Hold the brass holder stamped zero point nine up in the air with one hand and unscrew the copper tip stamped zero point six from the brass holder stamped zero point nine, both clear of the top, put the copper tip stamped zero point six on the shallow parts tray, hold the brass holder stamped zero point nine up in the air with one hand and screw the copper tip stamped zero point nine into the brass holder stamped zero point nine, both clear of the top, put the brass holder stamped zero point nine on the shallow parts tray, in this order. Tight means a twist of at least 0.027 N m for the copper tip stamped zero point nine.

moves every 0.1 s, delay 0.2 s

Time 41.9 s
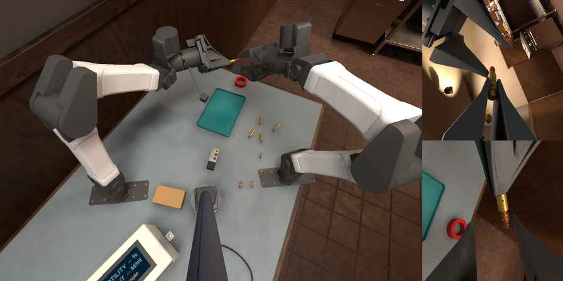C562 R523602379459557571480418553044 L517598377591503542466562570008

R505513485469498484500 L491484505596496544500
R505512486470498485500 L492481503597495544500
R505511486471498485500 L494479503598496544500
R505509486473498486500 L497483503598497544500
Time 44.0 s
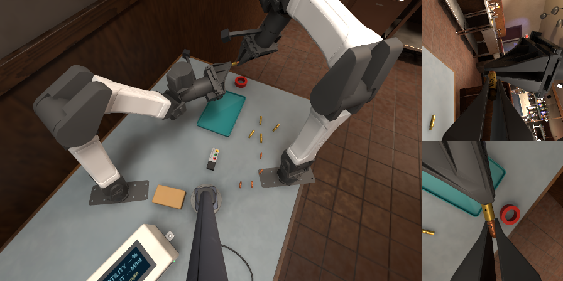C562 R523603379479595524463469588006 L517599377589501545520410462008

R495486513520502511500 L501493496423498463500
R495480512524502512500 L501489492415499459500
R495479513526502513500 L502489490411499457500
R494481513528502514500 L504499491407500457500
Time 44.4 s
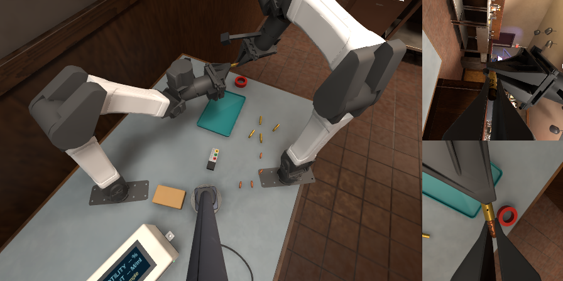C562 R523604380475592532465461585006 L517600377589502546500400506008

R494483515529501514500 L506508491404500458500
R493483515530501515500 L507506491403501457500
R493481515531501516500 L507500491404501457500
R494480513532501515500 L507492492406502455500
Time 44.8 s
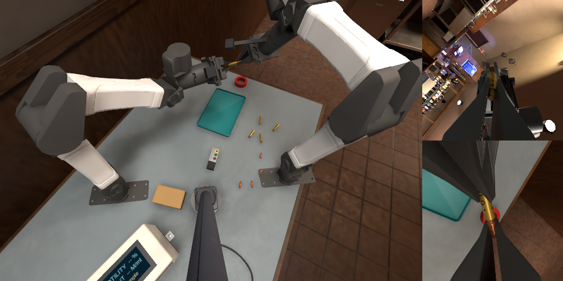C562 R524602380469581549470442576006 L517599377589504545467437570008

R496481511532501515500 L507486493408503453500
R497482509531501514500 L506483494409503453500
R498484507529501514500 L505482496409503453500
R499484506528501513500 L504486497409502453500
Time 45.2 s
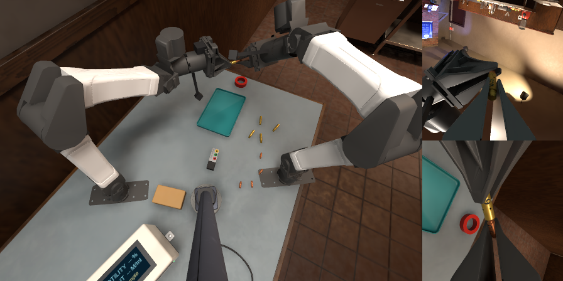C562 R523601381461563567478423560006 L517598377590504543457519588008

R500486504526501511500 L502490498408502453500
R500488503523501510500 L500492501408501453500
R500491500519501509500 L498494502409501454500
R500498498514500507500 L499502501420499460500
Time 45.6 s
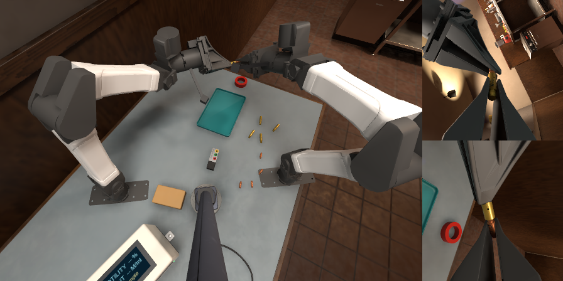C562 R522600381456543579486410542006 L518598376591503541478587543008

R501502496510500505523 L501508500434498469500
R501501496 L501507501454498478500
hold
R500494498
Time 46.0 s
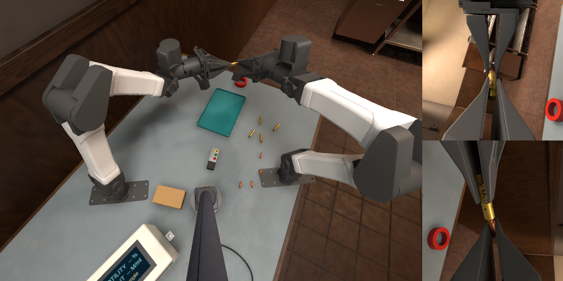C562 R523602381455533583491406532026 L518600376592502540508597476008

R500494499503500502515 L501500501495499496500
R501500498497499498500 L499496499518500506500
R501506497491499495500 L497492497541501517500
R502509496486498492500 L495491499563502528500
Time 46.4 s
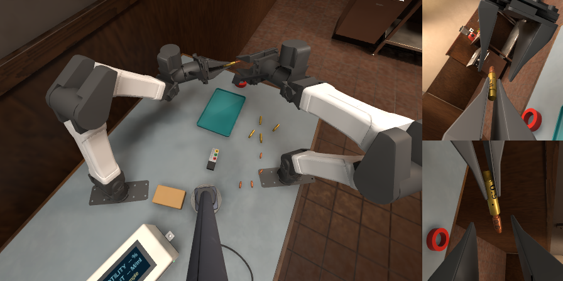C562 R523602381455530584492405530044 L518599376591500541517591461008

R502509495482498491500 L495489501578502536500
R503508494480498490500 L495481503588501540500
R505512491477498489500 L495476505594500541500
R507516489474499487500 L495478507596499542500
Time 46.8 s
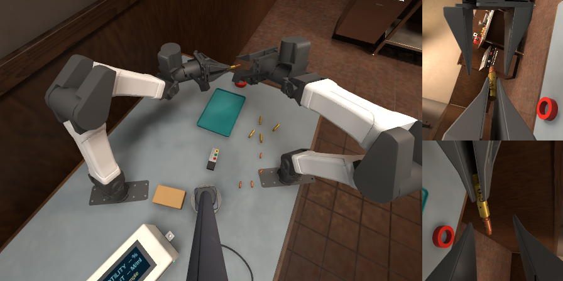C562 R523602381456539581488408538044 L518602376591504540495600501008

R509517489472500486500 L496483509596498544500
R508516487470500485500 L496492507594499546500
R507515485469499484500 L494498505593499548500
R507514484469498484500 L492490505594497546500
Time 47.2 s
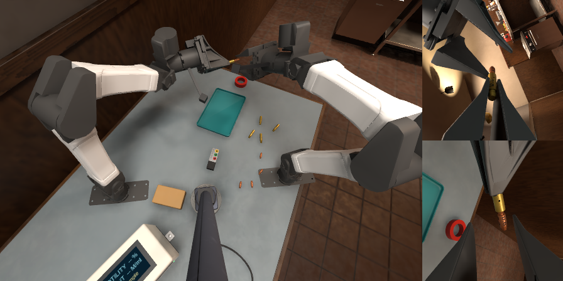C562 R523602380459556572480418553044 L517598377591502542466563570008

R507513483469498484500 L491482505596496543500
R507512483470498485500 L491480503597495543500
R507510483471498485500 L494477503598496543500
R506508484473497486500 L498482503598497543500
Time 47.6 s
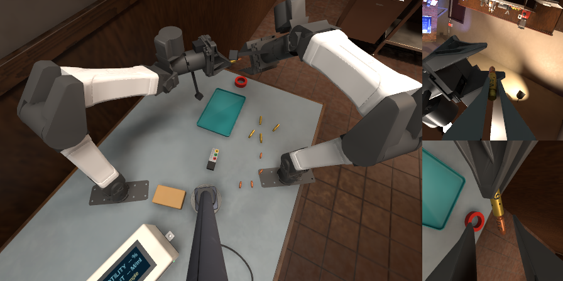C562 R524602380466575556472435570044 L517598377590503544457481588008

R505506486475497487485 L500487503597497544500
R505505488478497488500 L501489500598498544500
R503505490480497489500 L502492499595498543500
R502505493 L501504500581499538500
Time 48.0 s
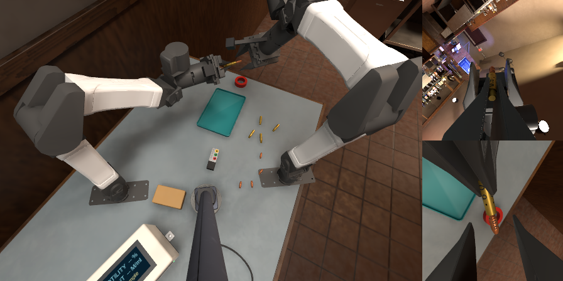C562 R524602380473588539466453582030 L517598376589502545479413544008

R500505497 L498513501564500532500
R500505497492498495500 L497511500545500523500
R500504497
hold
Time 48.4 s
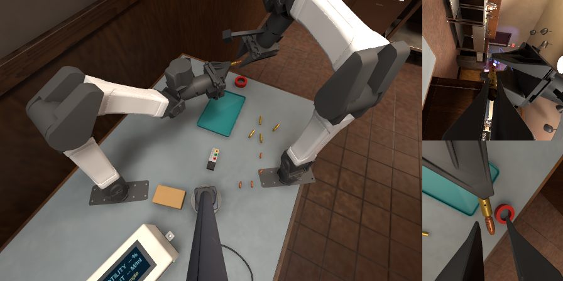C562 R524602380477593527463466586029 L517600377589501546512403480008

L498496500
R500501498499498498470
L499502500504501501500
hold
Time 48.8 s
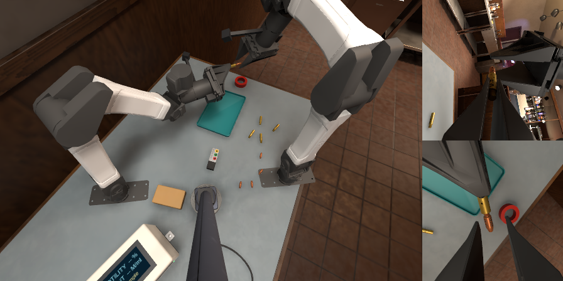C562 R524603379478595525463469587027 L517600377589500546520409463008

R499501500
R499500501 L499503500498501499500
R498495504505499502500 L500498501481500490500
R497491508511501506500 L501493501459499479500
R496488510516501508500 L502494499438499470500
